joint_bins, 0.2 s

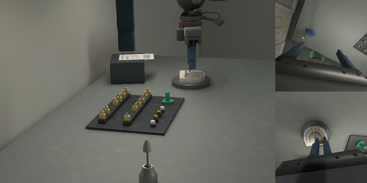R joints 1 98 -10 109 95 -79 17, 591 -671 73, -1 0 -100, 0 100 0, 13. L joints 108 33 -90 97 -74 97 -115, 773 72 319, 0 0 -100, 0 -100 0, 110. Torso joints 605. Base. Camera 762 699 437, 0 -95 -31, -100 1 -4

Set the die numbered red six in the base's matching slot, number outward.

128 128 126 128 127 131 130 0 128 128 128 128 128 128 128 255 128 128 128 128
